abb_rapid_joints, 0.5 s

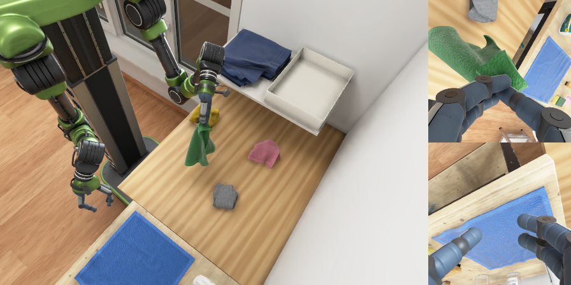R joints 13 -13 144 -43 -107 -95, 376 -362 231, 41 -11 -91, 33 94 4, 37, tips 0 -27 146, 12 27 146, -12 27 146. L joints 2 20 139 55 -100 161, 492 86 417, 25 -41 -88, 45 -75 48, 0, tips 0 5 145, 12 3 144, -12 -7 148. Torso joints 672. Base. Camera 870 -376 1241, -30 43 -85, 77 64 5
T_ROB_R: MoveAbsJ [12.6,-13.5,144.5,-42.8,-106.8,-95.3], vmax, fine, tool0;
T_ROB_R: g_MoveTo 37.1;
T_ROB_R: Set_thumb [0.0,-27.5,145.6];
T_ROB_R: Set_index [11.5,26.7,146.2];
T_ROB_R: Set_middle [-11.5,26.7,146.3];
T_ROB_L: MoveAbsJ [1.6,19.7,139.1,55.2,-100.0,160.8], vmax, fine, tool0;
T_ROB_L: g_MoveTo 0.0;
T_ROB_L: Set_thumb [0.0,4.5,145.2];
T_ROB_L: Set_index [11.5,2.6,144.0];
T_ROB_L: Set_middle [-11.5,-6.9,148.4];
Set_torso [672.4];
Set_base [0.0,0.0,0.0];

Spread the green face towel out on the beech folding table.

T_ROB_R: Set_thumb [0.0,-27.7,145.5];
T_ROB_R: Set_index [11.5,26.9,146.1];
T_ROB_R: Set_middle [-11.5,26.6,146.2];
T_ROB_L: MoveAbsJ [1.9,20.6,139.6,55.7,-99.8,162.2], vmax, fine, tool0;
T_ROB_L: Set_thumb [0.0,-24.4,125.7];
T_ROB_L: Set_index [11.5,19.4,133.5];
T_ROB_L: Set_middle [-11.5,22.8,131.5];
Set_base [0.1,0.1,0.0];
